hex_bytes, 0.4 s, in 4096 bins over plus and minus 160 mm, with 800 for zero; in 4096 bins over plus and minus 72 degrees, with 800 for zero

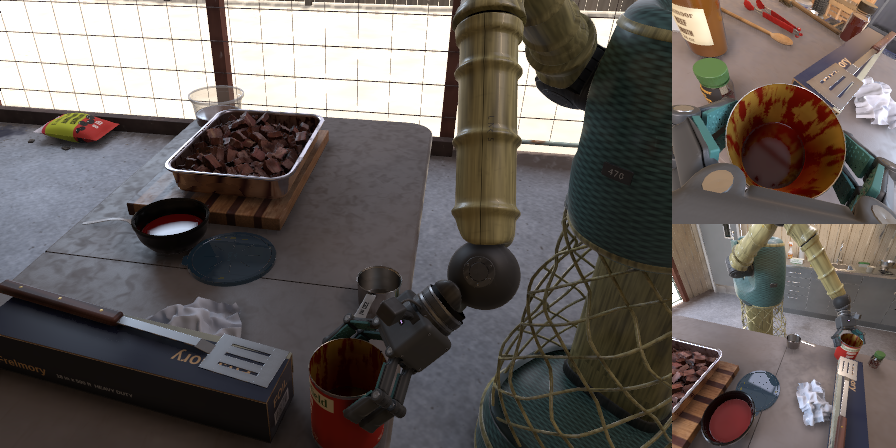R 8 562 507, -74 64 -18, -23 0 97, 112. Camera 1507, 0 53 85, 100 1 0

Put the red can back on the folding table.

84E7FB481800800800000
